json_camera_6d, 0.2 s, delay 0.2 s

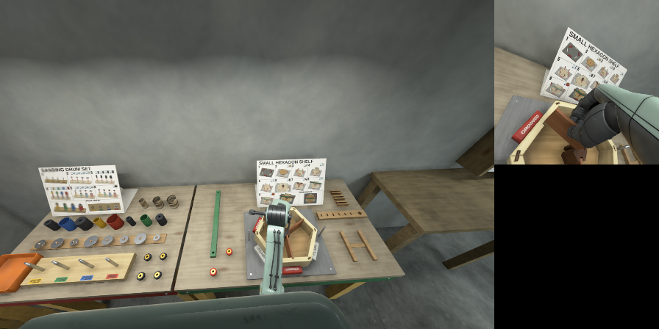R 138 265 809, 1 74 67, 41 -62 67, 2, tips 22 45 149, 31 67 150, 12 65 149, -14 52 67. Base. Head 86 42. Camera 902, 0 -74 -67
{"arm": {"position": [0.138, 0.265, 0.809], "rotation": [-0.912, -0.269, 0.310, 0.410, -0.618, 0.670], "gripper": 0.002, "thumb": [0.022, 0.045, 0.149], "index": [0.031, 0.067, 0.150], "middle": [0.012, 0.065, 0.149], "ring": [-0.014, 0.052, 0.067]}, "base": [0.000, 0.000, 0.000], "head": [1.501, 0.733]}

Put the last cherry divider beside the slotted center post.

{"arm": {"position": [0.138, 0.275, 0.818], "rotation": [-0.928, -0.239, 0.286, 0.372, -0.637, 0.676], "gripper": 0.000, "thumb": [0.022, 0.079, 0.133], "index": [0.027, 0.052, 0.144], "middle": [0.006, 0.048, 0.140], "ring": [-0.014, 0.052, 0.067]}, "base": [0.000, 0.000, 0.000], "head": [1.500, 0.733]}
